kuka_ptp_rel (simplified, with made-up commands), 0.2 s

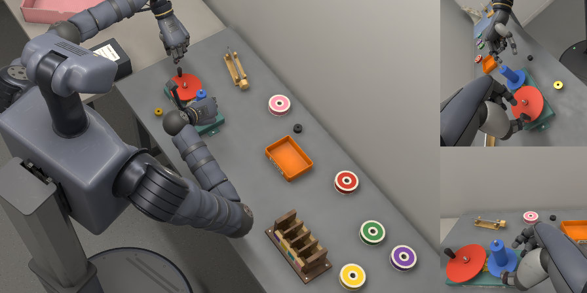R joints 29 19 -65 113 -11 -80 117, 500 26 141, 36 54 -76, 83 -55 0, 29, tips 15 16 124, 15 77 125, 6 44 74, -10 40 66, -22 39 59. L joints 60 29 -51 57 93 -93 -89, 585 201 159, 0 0 -100, 32 95 0, 14, tips 15 -26 125, 16 -67 126, 6 -44 74, -10 -41 66, -21 -39 59. Torso joints 816. Base. Camera -386 -749 1732, 43 33 -84, 62 -79 0

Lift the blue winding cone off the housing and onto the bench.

R: PTP_REL {A1 2.55, A2 -1.53, A3 0.98, A4 -0.50, A5 2.40, A6 -1.94, A7 -1.49}
R: GRIP(29.1)
L: PTP_REL {A1 -0.07, A2 0.14, A3 0.03, A4 0.38, A5 0.02, A6 0.02, A7 0.22}
L: GRIP(15.6)
